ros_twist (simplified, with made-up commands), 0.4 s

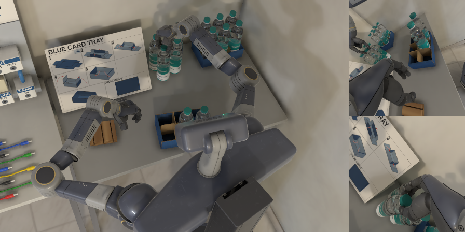R 689 -326 219, 0 0 -100, 99 15 0, 23, tips 15 23 124, 25 62 126, 6 62 125, -10 41 58, -21 41 52. L 462 0 193, 0 0 -100, -8 100 0, 42, tips 15 -18 125, 24 -75 126, 7 -75 126, -10 -40 66, -22 -39 60. Base. Camera -308 469 1635, 40 -37 -84, -59 -80 7

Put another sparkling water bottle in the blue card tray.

right_twist: {linear: {x: -0.135, y: 0.096, z: 0.100}, angular: {x: 0.00, y: 0.00, z: 0.33}}
right_gripper: {position: 0.008}
right_thumb: {thumb_x: 0.002, thumb_y: 0.017, thumb_z: -0.005}
right_index: {index_x: -0.001, index_y: -0.006, index_z: 0.000}
right_middle: {middle_x: 0.001, middle_y: -0.005, middle_z: -0.001}
right_ring: {ring_x: -0.002, ring_y: 0.005, ring_z: -0.004}
right_little: {little_x: 0.000, little_y: 0.000, little_z: 0.000}
left_twist: {linear: {x: 0.000, y: -0.001, z: 0.000}, angular: {x: 0.00, y: 0.00, z: 0.00}}
left_gripper: {position: 0.042}
left_thumb: {thumb_x: 0.000, thumb_y: 0.000, thumb_z: 0.000}
left_index: {index_x: 0.000, index_y: 0.000, index_z: 0.000}
left_middle: {middle_x: 0.000, middle_y: 0.000, middle_z: 0.000}
left_ring: {ring_x: 0.000, ring_y: 0.000, ring_z: 0.000}
left_little: {little_x: 0.000, little_y: 0.000, little_z: 0.000}
cmd_vel: {linear: {x: 0.000, y: 0.000}, angular: {z: 0.000}}
